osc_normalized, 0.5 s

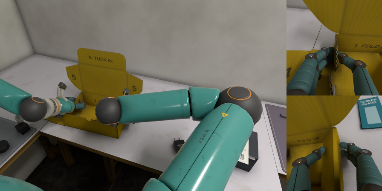R 536 -92 42, 70 7 -71, -9 -98 -18, 37, tips 0 -32 145, 12 22 147, -12 24 147. L 572 108 29, 82 -10 -56, -11 -99 2, 0, tips 0 9 144, 12 -5 146, -12 -5 146. Base. Camera 45 -250 537, 77 13 -62, 18 -98 2

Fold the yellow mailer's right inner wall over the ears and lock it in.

[-0.005, -0.038, 0.001, 0.249, -0.041, -0.007, 0.47, 0.000, 0.000, 0.000, 0.000, -0.049, 0.001, 0.000, 0.000, 0.000, 0.000, 0.000, 0.000, 0.000, 0.000, 0.000, 0.99, 0.000, 0.000, 0.000, 0.000, 0.000, 0.000, 0.000, 0.000, 0.000, 0.000, 0.000, 0.000]
